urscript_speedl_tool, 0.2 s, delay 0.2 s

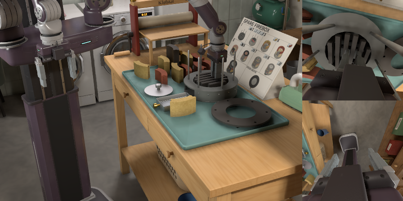R -326 489 1172, 0 100 0, -81 0 -58, 94. L 270 699 1646, 0 100 0, 35 0 -94, 24. Base. Camera 792, -2 45 90, 100 4 0

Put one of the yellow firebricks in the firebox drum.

speedl(in_tool([0.000, 0.000, 0.000, 0.00, 0.00, 0.00]), a=5) # right
rq_move(0) # right
speedl(in_tool([-0.063, -0.125, -0.130, 0.00, 0.01, -0.98]), a=5) # left
rq_move(191) # left
set_base([0.000, 0.000, 0.00])
